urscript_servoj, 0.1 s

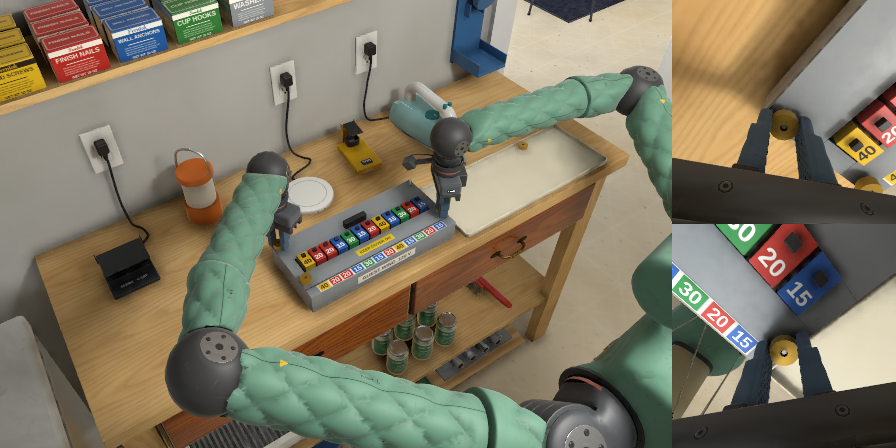R joints 102 34 -90 116 -78 92 -158, 640 -28 74, 0 0 -100, 86 -50 0, 24. L joints 128 51 -127 102 -70 80 158, 773 344 75, 0 0 -100, -90 -44 0, 23. Torso joints 512. Base. Camera -67 719 1066, 59 -37 -72, -56 -83 -3
servoj([1.7852, 0.6005, -1.5636, 2.0300, -1.3619, 1.6079, -2.7503]) # right
rq_move(200) # right
servoj([2.2256, 0.8930, -2.2134, 1.7848, -1.2143, 1.3903, 2.7561]) # left
rq_move(201) # left
set_torso([0.512])
set_base([0.000, 0.000, 0.0000])

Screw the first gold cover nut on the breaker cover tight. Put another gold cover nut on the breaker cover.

servoj([1.7829, 0.6001, -1.5653, 2.0306, -1.3652, 1.6057, -2.7494]) # right
rq_move(219) # right
servoj([2.2241, 0.8939, -2.2149, 1.7838, -1.2141, 1.3889, 2.7610]) # left
rq_move(220) # left
set_base([0.000, 0.000, 0.0002])
